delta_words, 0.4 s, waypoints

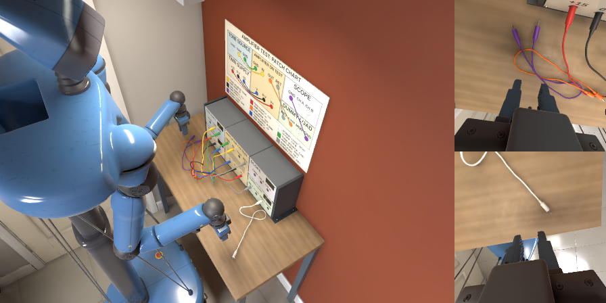R -21 1166 597, 12 99 7, 52 0 -86, 26. L -238 1185 1217, 3 100 1, 52 -1 -85, 30. Base. Camera 1318, 0 74 67, 100 0 0

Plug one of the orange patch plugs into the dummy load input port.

L left 18 down 64 away 39 tipleft 1 B500500500
